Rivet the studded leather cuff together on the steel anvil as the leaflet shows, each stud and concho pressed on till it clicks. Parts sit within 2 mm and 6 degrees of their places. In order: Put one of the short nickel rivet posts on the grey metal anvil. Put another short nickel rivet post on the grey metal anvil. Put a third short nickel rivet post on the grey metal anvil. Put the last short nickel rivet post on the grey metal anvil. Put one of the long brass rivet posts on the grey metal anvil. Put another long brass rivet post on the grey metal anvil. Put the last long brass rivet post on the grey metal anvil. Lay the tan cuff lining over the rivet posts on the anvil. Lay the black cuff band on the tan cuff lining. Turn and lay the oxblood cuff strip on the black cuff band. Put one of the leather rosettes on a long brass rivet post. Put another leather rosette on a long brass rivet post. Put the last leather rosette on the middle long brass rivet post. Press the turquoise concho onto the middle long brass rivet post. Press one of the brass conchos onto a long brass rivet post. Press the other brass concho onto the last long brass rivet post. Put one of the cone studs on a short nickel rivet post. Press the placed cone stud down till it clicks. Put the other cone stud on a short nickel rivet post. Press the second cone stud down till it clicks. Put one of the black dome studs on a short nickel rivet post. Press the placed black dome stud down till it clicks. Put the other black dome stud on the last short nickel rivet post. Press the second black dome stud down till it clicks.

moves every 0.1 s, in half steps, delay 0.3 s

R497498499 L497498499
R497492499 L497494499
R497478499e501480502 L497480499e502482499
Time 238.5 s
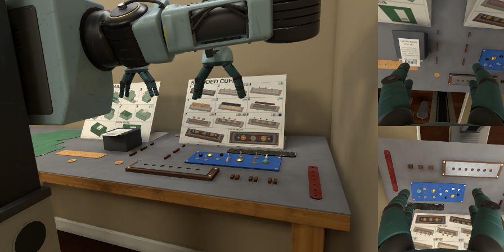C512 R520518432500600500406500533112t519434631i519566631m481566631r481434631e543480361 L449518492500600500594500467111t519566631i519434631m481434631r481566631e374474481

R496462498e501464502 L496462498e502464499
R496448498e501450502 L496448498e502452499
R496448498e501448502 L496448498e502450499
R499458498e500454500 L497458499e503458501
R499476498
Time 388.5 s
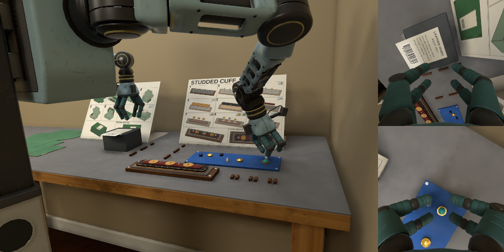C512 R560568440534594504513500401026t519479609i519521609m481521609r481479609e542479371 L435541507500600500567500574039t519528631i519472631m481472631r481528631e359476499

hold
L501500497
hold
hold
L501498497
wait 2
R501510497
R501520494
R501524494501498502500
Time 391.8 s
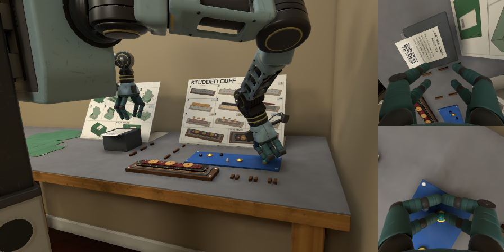C512 R561573440534594505513500401000t519494608i519507608m481513609r481487610e542482371 L435541507500600500567500574039t519528631i519472631m481472631r481528631e360476500

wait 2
R499496498
R499492498
R499486498
R499478498
R499468498
R496460498
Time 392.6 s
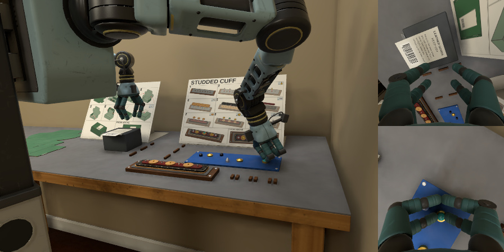C512 R561573440534594505513500401000t519494609i519507608m481513609r481487610e542481371 L435541507500600500567500574039t519528631i519472631m481472631r481528631e360476500

R485460495500504500500e503476493
R465464493500508500500
R429470492498514501500
R395476490498520501500
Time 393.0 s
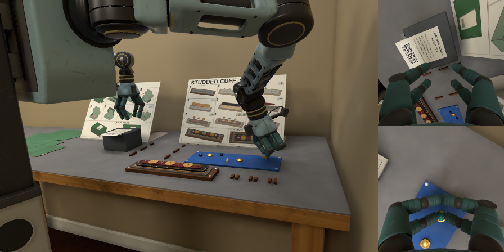C512 R559566439534594505512501401000t519494609i519507608m481513609r481487610e543478369 L435541507500600500567500574039t519528631i519472631m481472631r481528631e360476500

R369484489498526501500
R359492488500528500500
R355498486500530500500
R355500486500530500500e481514561
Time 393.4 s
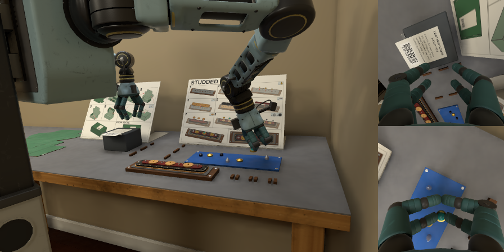C512 R546563438534594501503500400000t519494609i519507608m481513609r481487610e543476371 L435541507500600500567500574039t519528631i519472631m481472631r481528631e360476500

R355500486498530501500e476514569
R355500486498530501500
R354500484498530501500
R355502486498530501500
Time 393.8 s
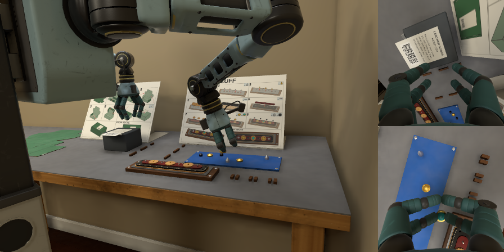C512 R519562436534594495484501401000t519494609i519507608m481513609r481487610e540478380 L435541507500600500567500574039t519528631i519472631m481472631r481528631e360476500

R368504487501526502500
R385506489501522502500
R415508491501516502500
R444510492499512503500
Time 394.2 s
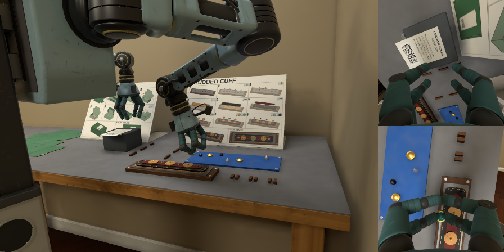C512 R498563434533594490470500405000t519494609i519507608m481513609r481487610e533483393 L435541507500600500567500574039t519528631i519472631m481472631r481528631e360476500

R471512495
R486514497
R496512498
R499510498
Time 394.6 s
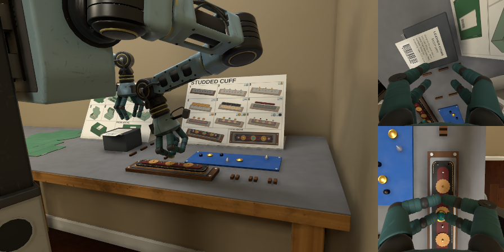C512 R487564433532594487462500407000t519494609i519507608m481513609r481487610e528487398 L435541507500600500567500574039t519528631i519472631m481472631r481528631e360476500

hold
hold
hold
hold
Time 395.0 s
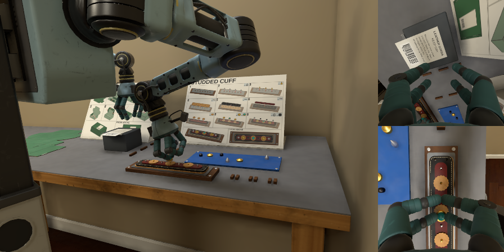C512 R486566433531594487462500408000t519494609i519507608m481513609r481487610e528488399 L435541507500600500567500574039t519528631i519472631m481472631r481528631e360476500

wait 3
R504500495
R505500492
hold
R502502496
hold
R501504497
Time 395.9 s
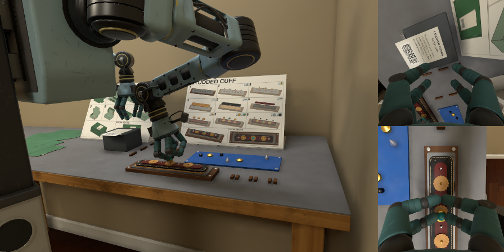C512 R486566433531594487462500407000t519494609i519507608m481513609r481487610e528488398 L435541507500600500567500574039t519528631i519472631m481472631r481528631e360476500

R501506497
R501506497
hold
R499502498
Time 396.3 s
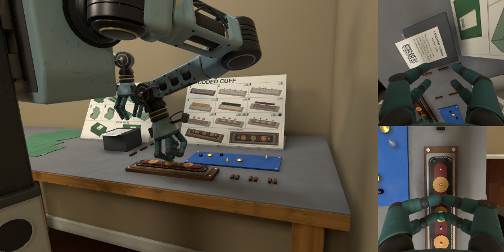C512 R487567433531594487462500407000t519494609i519507608m481513609r481487610e528489398 L435541507500600500567500574039t519528631i519472631m481472631r481528631e360476500

hold
hold
hold
R501504497
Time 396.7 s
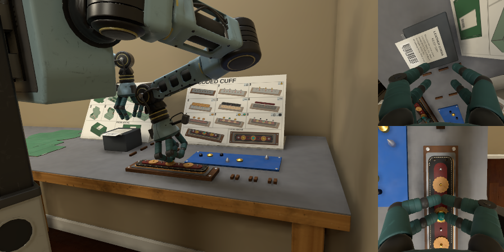C512 R487568433531594487462500407000t519494609i519507608m481513609r481487610e528489398 L435541507500600500567500574039t519528631i519472631m481472631r481528631e360476500

R502510496
R502518496
R504524495
R504530495
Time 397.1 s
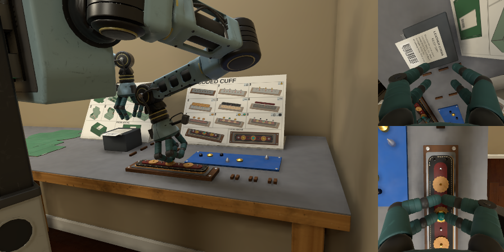C512 R487568433531594487462500407000t519494609i519507608m481513609r481487610e528489398 L435541507500600500567500574039t519528631i519472631m481472631r481528631e360476500

R506534494499500498500
hold
hold
R504528495m500496502r500504502
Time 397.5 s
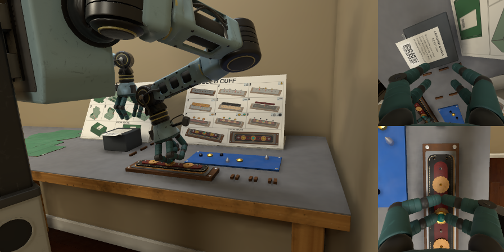C512 R487569433530595488462501407000t519494609i519507608m481514606r481487606e528490397 L435541507500600500567500574039t519528631i519472631m481472631r481528631e360476500

hold
Rm500496503
hold
R502522496
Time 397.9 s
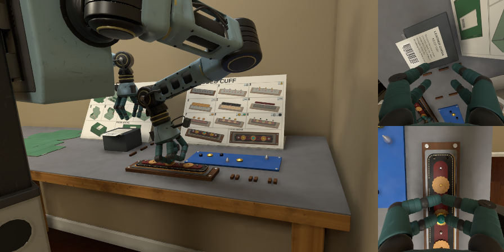C512 R487570433529595489462501407000t519494609i519507608m481514604r481487604e529490397 L435541507500600500567500574039t519528631i519472631m481472631r481528631e360476500

R502512496
R501502497
R498494497
R498490497
R498490497
R499490498
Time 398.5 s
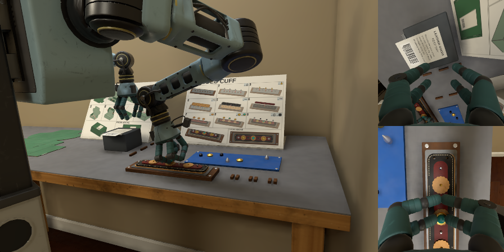C512 R487569433530595488462500407000t519494609i519507608m481514606r481487606e528490397 L435541507500600500567500574039t519528631i519472631m481472631r481528631e360477500

hold
hold
hold
hold
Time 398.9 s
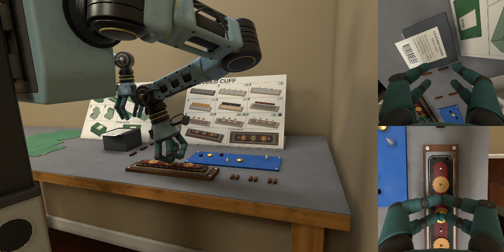C512 R487568433531594487462500407000t519494609i519507608m481513610r481487609e528489398 L435541507500600500567500574039t519528631i519472631m481472631r481528631e360476500

hold
Rt500499500i500500499m500497498r500503499
R500502496t500494500i500505500m500501498r500499499
Rt500488500i500511501m500506499r500494499
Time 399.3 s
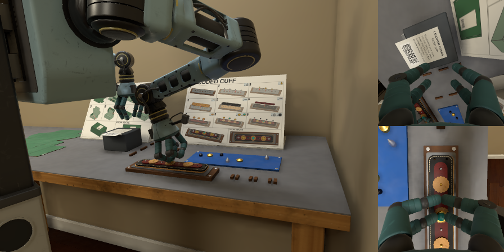C512 R487568433532594487462500407000t519494609i519507608m481513610r481487609e528489398 L435541507500600500567500574039t519528631i519472631m481472631r481528631e360476500

Rt500487500i500513501m500508499r500492499
Rm500506500r500493500
Ri500505500
hold
